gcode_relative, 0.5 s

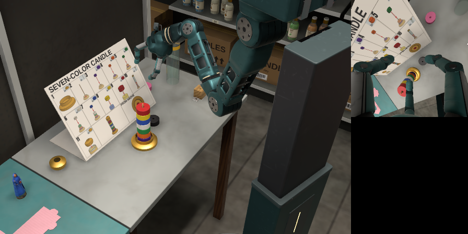R 534 40 246, 34 21 -91, -73 -55 -40, 78, tips 0 -47 152, 41 24 153, -41 24 152. Base. Camera -552 796 1114, 59 -48 -64, -62 -78 1

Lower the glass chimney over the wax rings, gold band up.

G91 G1 X65.2 Y-92.9 Z-1.1 A-4.5 B8.0 C-13.4 S78.3
